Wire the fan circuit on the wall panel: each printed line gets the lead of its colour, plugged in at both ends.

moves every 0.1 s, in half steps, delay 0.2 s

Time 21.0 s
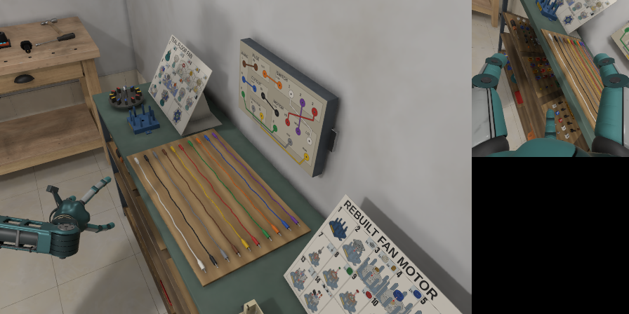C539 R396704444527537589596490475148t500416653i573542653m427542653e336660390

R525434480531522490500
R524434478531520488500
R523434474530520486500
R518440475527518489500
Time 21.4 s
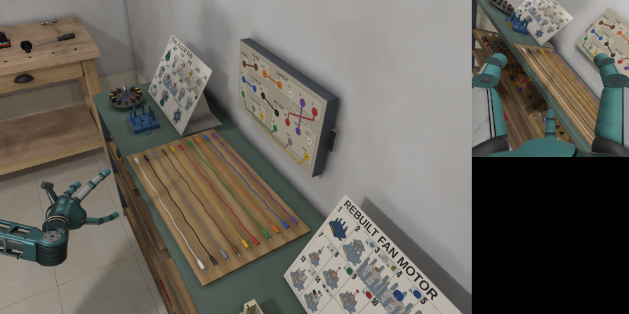C539 R402689440543515589590490458148t500416653i573542653m427542653e331660391

R514448476521516491500
R511462481517512492500
R507474484512510493500
R504486492
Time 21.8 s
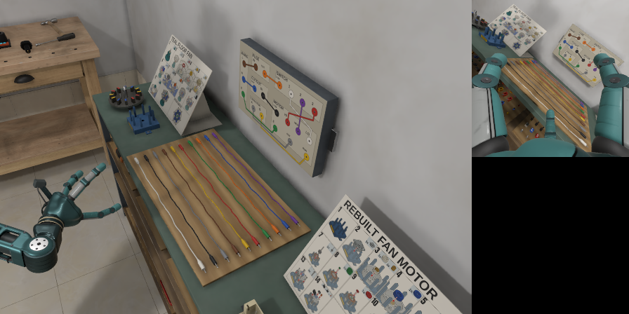C539 R406677434554496584583491446148t500416653i573542653m427542653e328659392

hold
hold
R500500500
hold
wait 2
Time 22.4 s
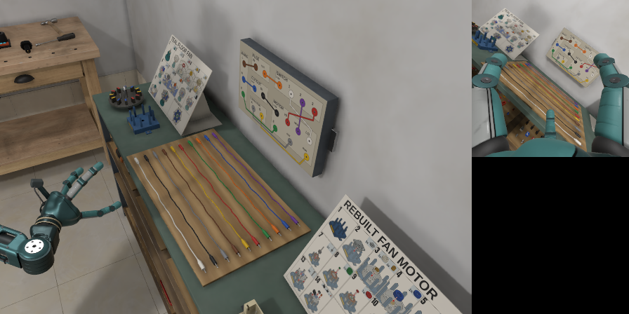C539 R407674433557491582581491443148t500416653i573542653m427542653e327659392

B500500506
B500500519
B500500532
B500500534
B500500522
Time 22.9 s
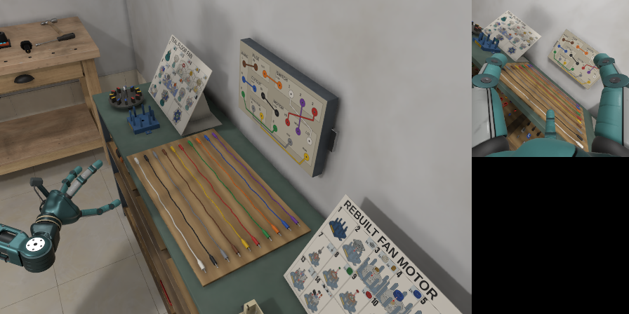C539 R405674435554491584583491445148t500416653i573542653m427542653e327659392

B505500507
B515500499
B529500498
B542500499
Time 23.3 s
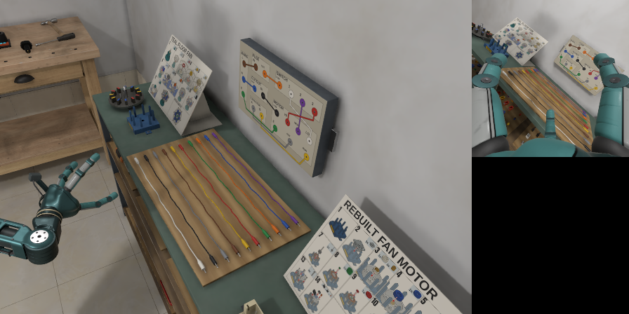C539 R402674441549491586586491450148t500416653i573542653m427542653e326659393

B553500500
B560500500
B563500501
B564500501
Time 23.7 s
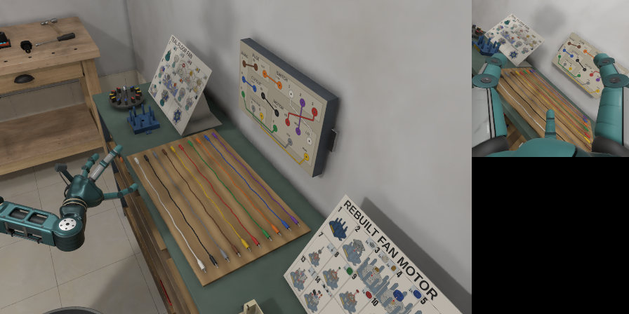C539 R417674452550491586586491450148t500416653i573542653m427542653e339659403

B560500501
B555500500
B545500500
B533500500
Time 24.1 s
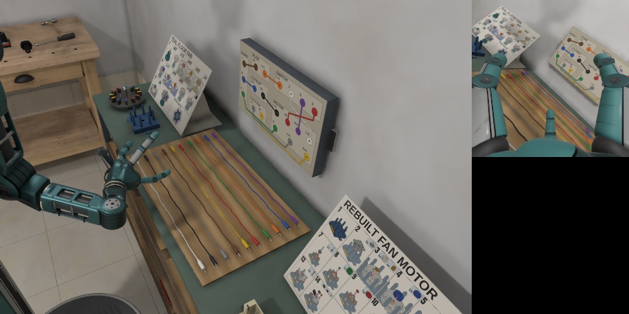C539 R438674468549491587586491450148t500416653i573542653m427542653e360659419

B520500500
B507500497
B500500484
B498500466
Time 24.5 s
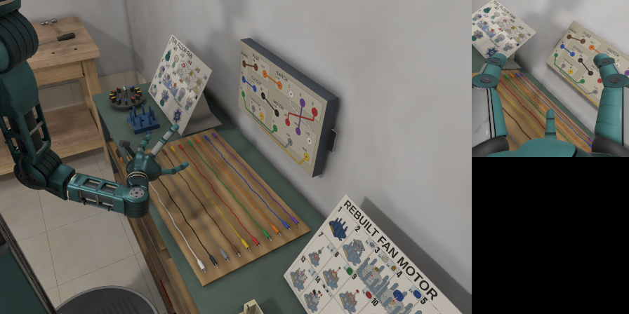C539 R449675477549492587586491450148t500416653i573542653m427542653e372659428

R500500497 B500500452
R506502501 B500500452
B501500462
B500500481
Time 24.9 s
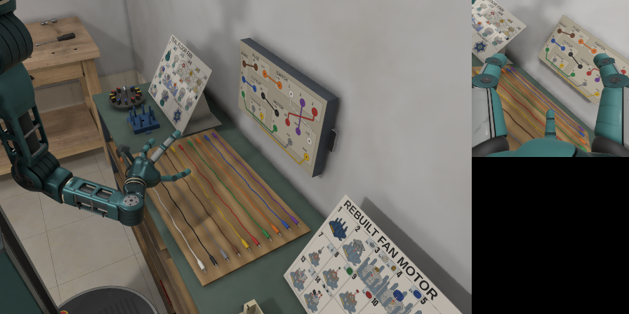C539 R453674466558491581581491441148t500416653i573542653m427542653e373659428

hold
R496498501502500499500
hold
hold
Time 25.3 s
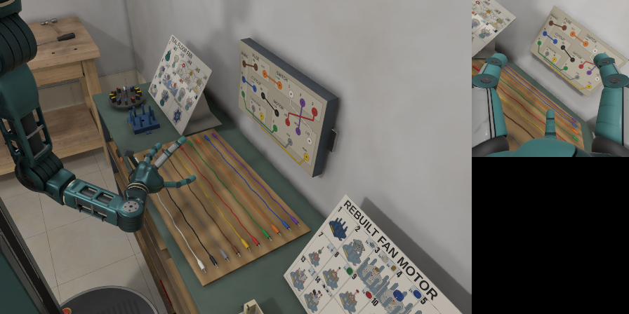C539 R456674462562491578577491437148t500416653i573542653m427542653e374659427

hold
hold
hold
hold
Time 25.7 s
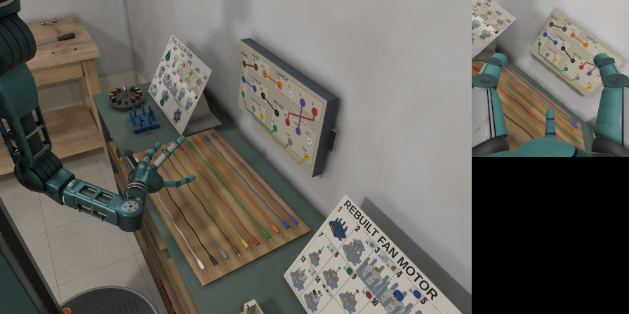C539 R456674463562490578578491438148t500416653i573542653m427542653e374659427

B503500500
B512500499
B521500498
B521500498
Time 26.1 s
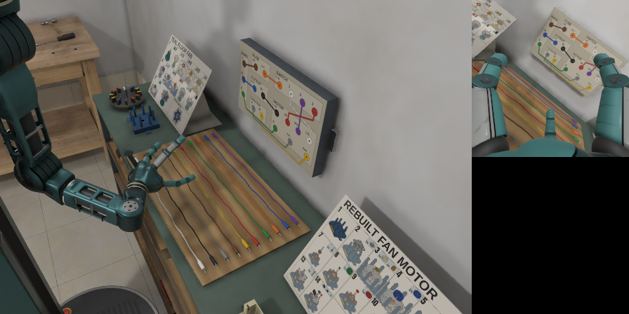C539 R456674463562490578578491438148t500416653i573542653m427542653e374659427

hold
hold
hold
hold
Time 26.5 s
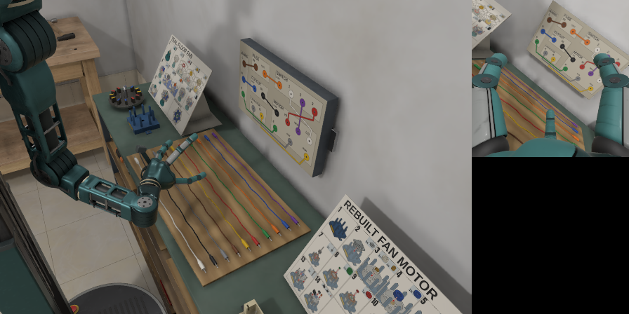C539 R465675467562491578577491437148t500416653i573542653m427542653e381659431

hold
hold
hold
hold
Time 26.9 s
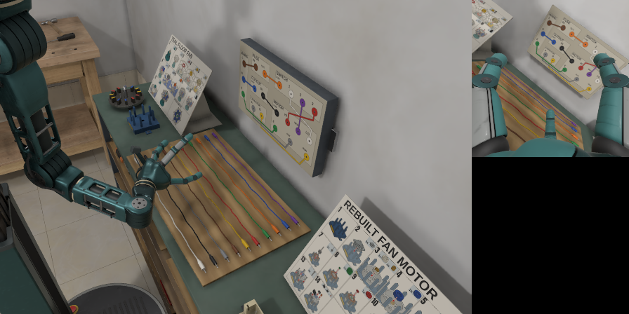C539 R461674465562490578577491437148t500416653i573542653m427542653e380659430

hold
hold
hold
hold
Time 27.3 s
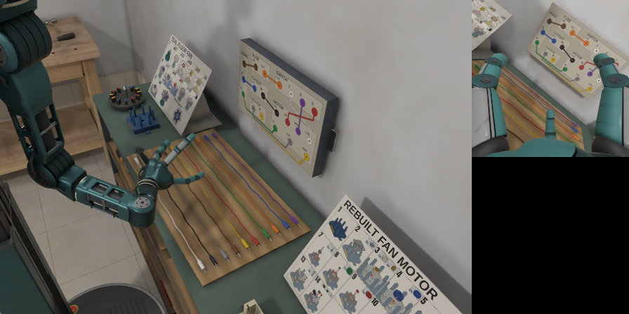C539 R462674466562490578577491437148t500416653i573542653m427542653e380659430

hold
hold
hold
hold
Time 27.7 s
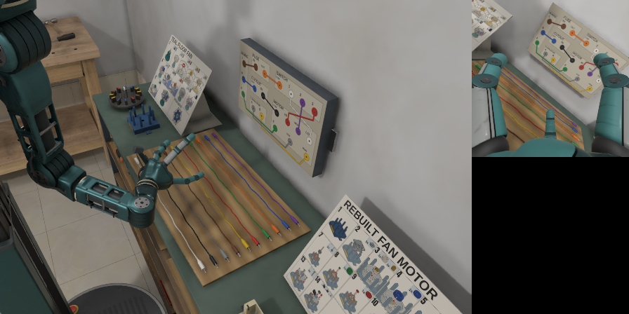C539 R463674466562491578577491437148t500416653i573542653m427542653e380659430

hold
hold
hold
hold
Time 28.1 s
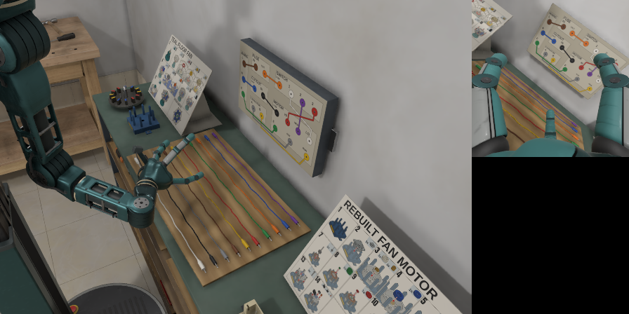C539 R462674465562490578577491437148t500416653i573542653m427542653e380659430

Rt500501500i499499500m501499500
Rt500506500i492496501m508496501
Rt500521505i476486506m524486506
Rt500522505i476486505m524486505
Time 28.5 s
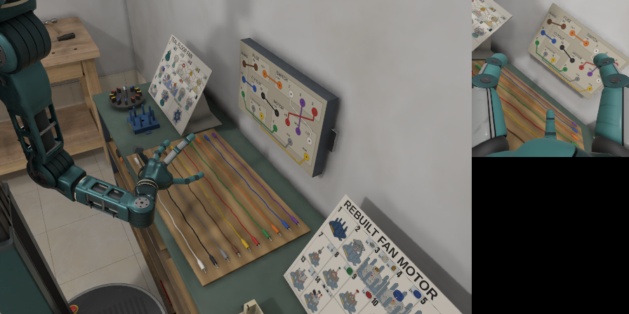C539 R462674466562490578577491437148t500417653i572541653m428541653e380659430

Rt500520503i476486503m524486503
Rt500512501i476486500m524486500
Rt500509499i476486497m524486497
Rt500509498i478487496m522487496
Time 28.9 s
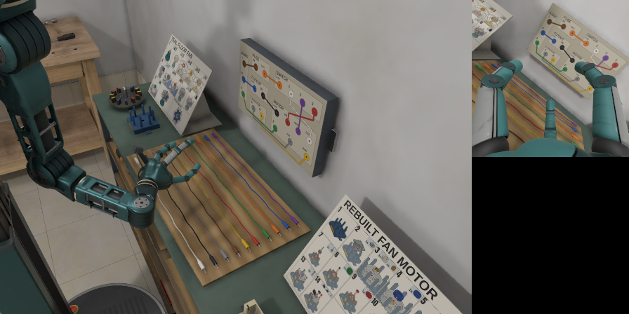C539 R462674466562490578577491437092t500441657i545526658m455526658e380659430

Rt500511496i481489495m519489495
Rt500511496
Ri493496498m507496498
hold
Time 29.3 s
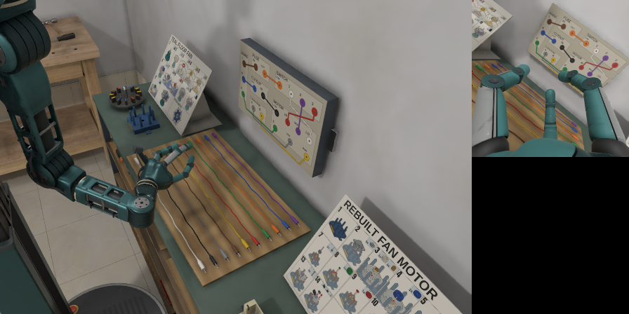C539 R462674466562490578577491437043t500454654i519511654m481511654e380659430

hold
R501494514498500501500
R504488533497502505500
R504482546492502512500
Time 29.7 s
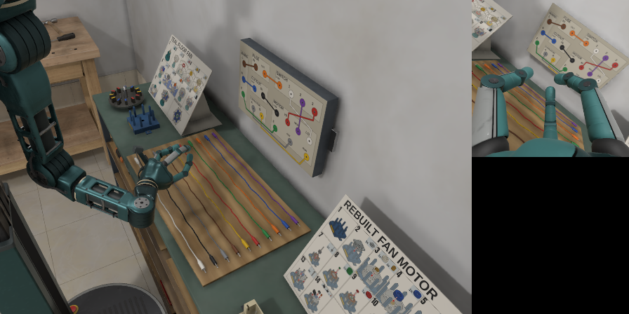C539 R462674466562491578577491437033t500459653i514508652m486508652e380659430

R503480552485504517500
R504476556482506522500
R504474559480508526500
R504474559477508529500
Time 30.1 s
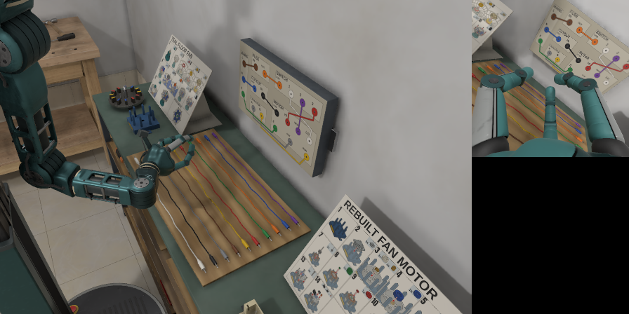C539 R464671476564503576576493436033t500459652i514508652m486508652e376659430

R505474557477506529500
R507474559477506529500
R507474559479508528500
R507474559479508528500
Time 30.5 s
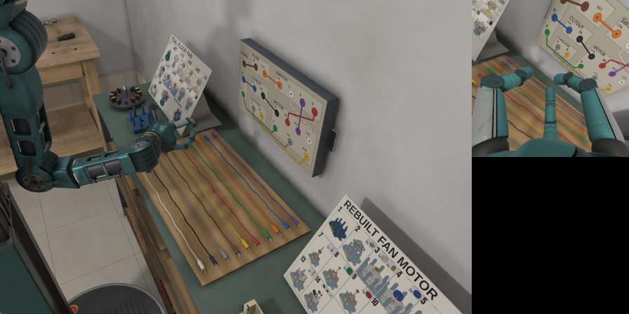C539 R465666488565528571574499432033t500459652i514508652m486508652e375659426

R507474559477506529500
R505474560477506529500
R507476559477508529500
R507474559478508530500
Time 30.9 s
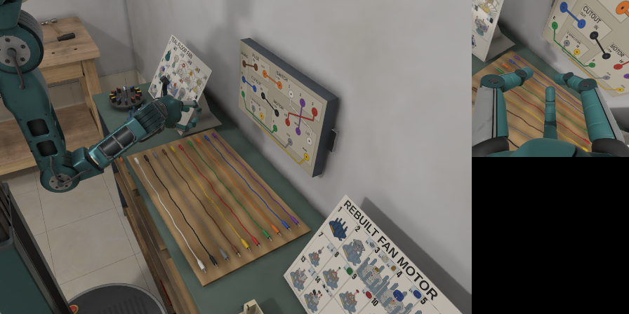C539 R467661500561552561570502428033t500459652i514508652m486508652e387660427

R507474559478508530500
R507476559477508529500
R508476561477508529500
R505476560477508529500
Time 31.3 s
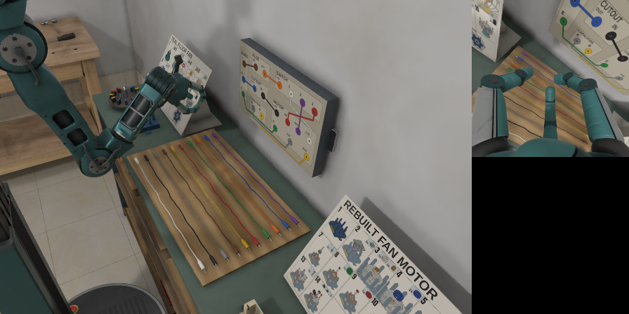C539 R468656512551572547564505424032t500459652i514508652m486508652e406657439

R505476560480506529500
R508476561480506529500
R508476561477508529500
R508476561477508529500
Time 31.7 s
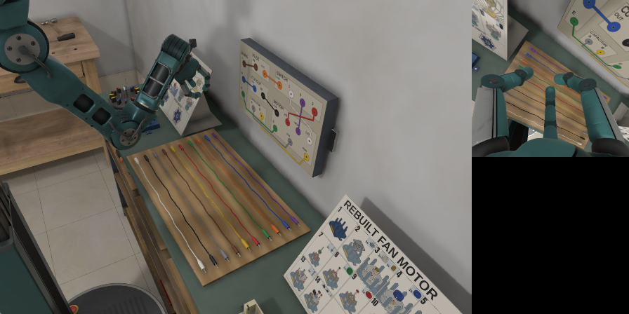C539 R470652524535588532559506419032t500459652i514508652m486508652e421648457

R508478561479508528500
R508478561479506528500
R508480561480506526500
R508484558482506522500
